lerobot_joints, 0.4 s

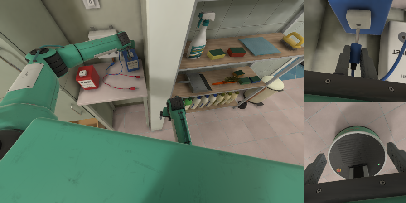R joints 1 -8 -24 109 -7 -113 22, 420 -55 879, 0 0 -100, 0 -100 0, 110. L joints 78 38 -88 73 -143 55 -113, 856 329 1092, 73 19 -66, -25 97 1, 18. Torso joints 799. Base. Camera 123 14 1575, 51 9 -85, 18 -98 0
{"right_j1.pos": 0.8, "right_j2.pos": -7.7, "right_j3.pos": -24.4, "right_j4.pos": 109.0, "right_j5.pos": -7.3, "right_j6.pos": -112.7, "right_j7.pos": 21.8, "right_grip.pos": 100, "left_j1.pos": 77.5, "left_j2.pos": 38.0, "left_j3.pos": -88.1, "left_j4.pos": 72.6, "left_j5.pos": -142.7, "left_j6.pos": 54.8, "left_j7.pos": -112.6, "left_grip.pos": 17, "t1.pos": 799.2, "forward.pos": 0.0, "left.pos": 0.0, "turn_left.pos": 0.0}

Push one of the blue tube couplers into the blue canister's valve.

{"right_j1.pos": 0.8, "right_j2.pos": -7.7, "right_j3.pos": -24.4, "right_j4.pos": 109.1, "right_j5.pos": -7.3, "right_j6.pos": -112.7, "right_j7.pos": 21.8, "right_grip.pos": 100, "left_j1.pos": 76.1, "left_j2.pos": 37.1, "left_j3.pos": -88.5, "left_j4.pos": 70.9, "left_j5.pos": -144.6, "left_j6.pos": 53.2, "left_j7.pos": -111.6, "left_grip.pos": 0, "t1.pos": 799.2, "forward.pos": -0.1, "left.pos": -0.1, "turn_left.pos": 0.0}
